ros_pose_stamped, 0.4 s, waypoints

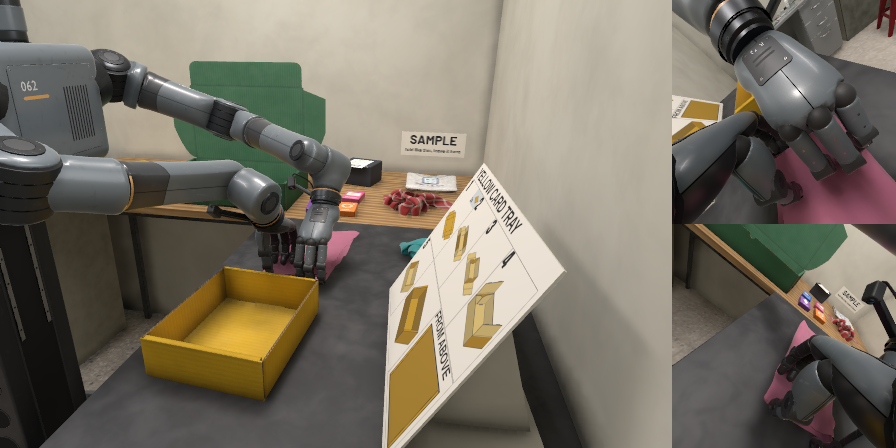R 533 40 19, 0 4 -100, 7 100 4, 36, tips 17 21 123, 26 73 125, 6 73 125, -15 73 121. L 617 32 18, 0 4 -100, 6 100 4, 56, tips 17 -10 123, 27 -83 124, 6 -83 125, -16 -83 121. Base. Camera 803 -809 444, -15 92 -35, 99 16 1
right_pose: {position: {x: 0.5333, y: 0.0397, z: 0.0187}, orientation: {x: -0.037, y: -0.999, z: -0.021, w: 0.000}}
right_gripper: {position: 0.0362}
right_thumb: {thumb_x: 0.0169, thumb_y: 0.0208, thumb_z: 0.1234}
right_index: {index_x: 0.0259, index_y: 0.0734, index_z: 0.1250}
right_middle: {middle_x: 0.0056, middle_y: 0.0734, middle_z: 0.1249}
right_ring: {ring_x: -0.0149, ring_y: 0.0733, ring_z: 0.1211}
left_pose: {position: {x: 0.6166, y: 0.0316, z: 0.0175}, orientation: {x: 0.031, y: 0.999, z: 0.020, w: 0.000}}
left_gripper: {position: 0.0564}
left_thumb: {thumb_x: 0.0165, thumb_y: -0.0101, thumb_z: 0.1234}
left_index: {index_x: 0.0269, index_y: -0.0830, index_z: 0.1244}
left_middle: {middle_x: 0.0056, middle_y: -0.0830, middle_z: 0.1246}
left_ring: {ring_x: -0.0158, ring_y: -0.0833, ring_z: 0.1212}
base: {forward: 0.0000, left: 0.0000, turn_left: 0.000}

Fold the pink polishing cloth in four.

right_pose: {position: {x: 0.5335, y: 0.0396, z: 0.0153}, orientation: {x: -0.037, y: -0.999, z: -0.021, w: 0.000}}
right_gripper: {position: 0.0371}
right_thumb: {thumb_x: 0.0169, thumb_y: 0.0198, thumb_z: 0.1234}
right_index: {index_x: 0.0257, index_y: 0.0735, index_z: 0.1250}
right_middle: {middle_x: 0.0056, middle_y: 0.0735, middle_z: 0.1248}
right_ring: {ring_x: -0.0147, ring_y: 0.0730, ring_z: 0.1211}
left_pose: {position: {x: 0.6166, y: 0.0324, z: 0.0161}, orientation: {x: 0.031, y: 0.999, z: 0.020, w: -0.001}}
left_gripper: {position: 0.0569}
left_thumb: {thumb_x: 0.0166, thumb_y: -0.0105, thumb_z: 0.1234}
left_index: {index_x: 0.0268, index_y: -0.0825, index_z: 0.1244}
left_middle: {middle_x: 0.0056, middle_y: -0.0840, middle_z: 0.1246}
left_ring: {ring_x: -0.0158, ring_y: -0.0827, ring_z: 0.1212}
